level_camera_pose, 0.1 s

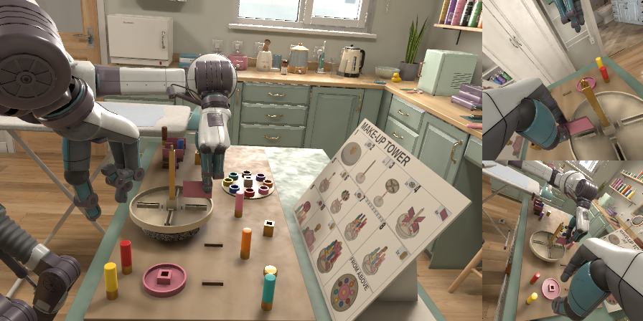R -178 282 486, 0 100 0, 44 0 90, 20, tips 21 30 153, 22 86 155, 9 54 93. L -48 382 756, 0 100 -6, -23 6 97, 0, tips 22 -48 153, 25 -68 155, 9 -56 79. Camera 1343, 3 39 92, 100 -7 0
R455570371500600500544500590020t500500500i500500500m500500500 L488595439500600494477506597000t500500500i500500500m500500500

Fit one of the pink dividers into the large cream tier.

R455570372500600500544500590019t499500500 L488598439500600493477507597000t502490497i501511497m500501501
